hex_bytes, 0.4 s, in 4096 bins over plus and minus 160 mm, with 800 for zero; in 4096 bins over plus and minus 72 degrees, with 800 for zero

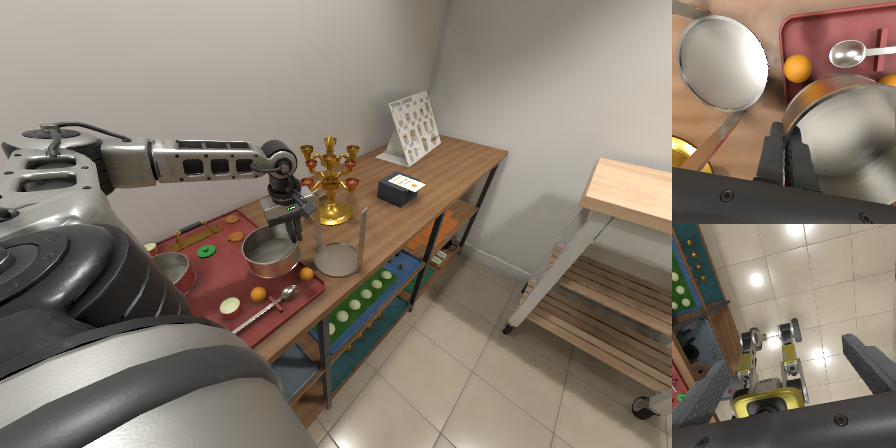R 348 57 32, 0 100 0, 71 0 -71, 110. L -100 399 460, 6 100 6, -89 8 -44, 4. Base. Head 45 38. Camera 1311, 0 62 79, 100 0 0

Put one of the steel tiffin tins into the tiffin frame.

8008008008008008000009F65967CC78F8115E5FFF800800800800800
